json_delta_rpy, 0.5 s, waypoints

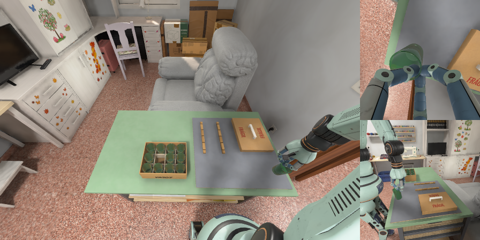R 313 -249 974, -1 1 -100, 99 -11 -1, 0, tips 0 -9 145, 6 4 145, -6 4 145. Base. Camera 45 214 1567, 64 4 -77, 6 -100 0

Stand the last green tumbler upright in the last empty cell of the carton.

{"arm": {"position": {"x": 13.2, "y": 195.6, "z": 0.5}, "rotation": {"roll": 1.6, "pitch": 2.5, "yaw": -27.7}, "thumb": {"thumb_x": 0.0, "thumb_y": 12.7, "thumb_z": -7.1}, "index": {"index_x": -13.8, "index_y": -8.0, "index_z": -9.8}, "middle": {"middle_x": 12.0, "middle_y": -10.0, "middle_z": -9.0}}, "base": {"forward": -0.1, "left": -0.2, "turn_left": 0.0}}
